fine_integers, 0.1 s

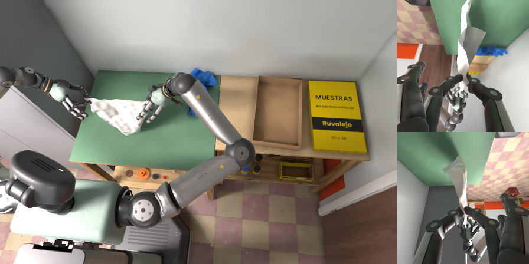R 514 -137 1199, 4 71 -70, -100 1 -5, 0, tips 0 -5 145, 23 77 145, 0 9 147, -23 78 145. L 514 129 1195, 4 -71 -70, 100 0 5, 0, tips 0 9 146, 23 -77 145, 0 -7 148, -23 -78 145. Base. Camera -51 -469 2150, 42 10 -90, 10 -99 -6
51405,-13676,119864,-17509,17298,6743,0,0,-526,14549,2303,7724,14524,0,850,14730,-2303,7804,14487,51433,12907,119496,17589,17241,-6777,0,0,881,14600,2303,-7706,14496,0,-680,14845,-2303,-7765,14474,0,0,0

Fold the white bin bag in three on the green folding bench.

51480,-13757,120686,-17517,17339,6800,56,0,501,14082,2303,7729,14560,0,-734,14030,-2303,7810,14482,51520,12851,120363,17639,17326,-6779,44,0,-195,14119,2303,-7710,14491,0,1176,13935,-2303,-7803,14475,-5,-1,1
